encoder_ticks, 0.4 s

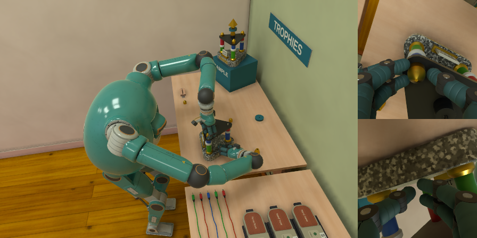R joints 82 36 -71 55 -37 84 0, 468 -9 58, -56 72 -40, -83 -50 26, 2, tips 0 -11 146, 12 8 145, -12 10 147. L joints 113 37 -76 106 -83 88 -143, 396 -26 175, 0 0 -100, -54 84 0, 21, tips 0 21 145, 12 -17 147, -12 -17 146. Torso joints 428. Base. Camera 422 -884 1056, -14 74 -66, 99 8 -11
2979,2458,1244,2674,1627,3008,2046,2,0,-11,146,12,8,145,-12,10,147,3336,2465,1188,3259,1099,3048,424,21,0,21,145,12,-17,147,-12,-17,146,428,0,0,2048

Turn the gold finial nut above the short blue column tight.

2977,2456,1241,2672,1622,3006,2043,3,0,-11,146,12,11,147,-12,10,146,3357,2469,1165,3260,1114,3028,942,26,0,23,145,12,-21,147,-12,-21,146,427,0,0,2048
